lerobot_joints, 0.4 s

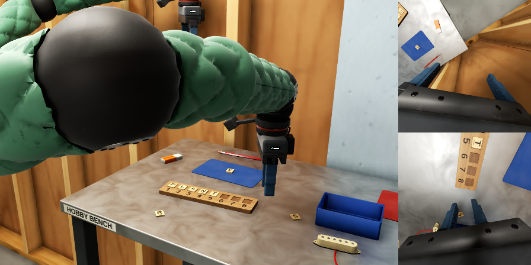R joints 111 24 -114 84 -69 77 -111, 877 -51 60, -1 0 -100, 26 97 0, 32. L joints 131 53 -117 86 113 -98 29, 809 444 299, 0 0 -100, 0 100 0, 110. Torso joints 562. Camera 565 -759 434, 21 92 -32, 97 -22 0
{"right_j1.pos": 110.7, "right_j2.pos": 23.8, "right_j3.pos": -114.4, "right_j4.pos": 84.2, "right_j5.pos": -69.2, "right_j6.pos": 77.0, "right_j7.pos": -110.9, "right_grip.pos": 29, "left_j1.pos": 131.0, "left_j2.pos": 52.6, "left_j3.pos": -117.4, "left_j4.pos": 86.1, "left_j5.pos": 112.9, "left_j6.pos": -97.8, "left_j7.pos": 29.4, "left_grip.pos": 100, "t1.pos": 561.7}

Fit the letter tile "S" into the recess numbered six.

{"right_j1.pos": 107.2, "right_j2.pos": 24.2, "right_j3.pos": -114.3, "right_j4.pos": 77.8, "right_j5.pos": -71.0, "right_j6.pos": 77.1, "right_j7.pos": -127.9, "right_grip.pos": 29, "left_j1.pos": 131.1, "left_j2.pos": 52.6, "left_j3.pos": -117.3, "left_j4.pos": 86.1, "left_j5.pos": 112.9, "left_j6.pos": -97.9, "left_j7.pos": 29.3, "left_grip.pos": 100, "t1.pos": 560.3}
